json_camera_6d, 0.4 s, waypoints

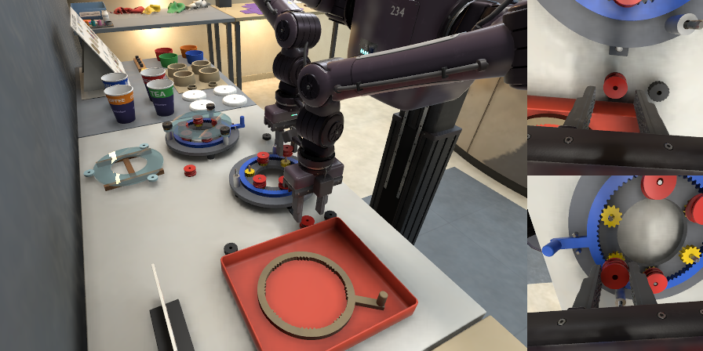R 60 -68 839, -1 80 59, -90 25 -35, 31. L 97 77 698, -1 81 59, 90 -25 36, 46. Base. Camera 519, 1 -81 -59
{"right": {"position": [0.060, -0.068, 0.839], "rotation": [0.433, 0.539, -0.723, -0.902, 0.249, -0.354], "gripper": 0.031}, "left": {"position": [0.097, 0.077, 0.698], "rotation": [-0.435, -0.537, 0.723, 0.900, -0.251, 0.356], "gripper": 0.046}, "base": [0.000, 0.000, 0.000]}

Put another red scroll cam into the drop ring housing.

{"right": {"position": [0.059, -0.068, 0.840], "rotation": [0.432, 0.538, -0.724, -0.902, 0.249, -0.354], "gripper": 0.016}, "left": {"position": [0.096, 0.076, 0.699], "rotation": [-0.435, -0.536, 0.723, 0.900, -0.250, 0.357], "gripper": 0.046}, "base": [0.000, 0.000, 0.000]}
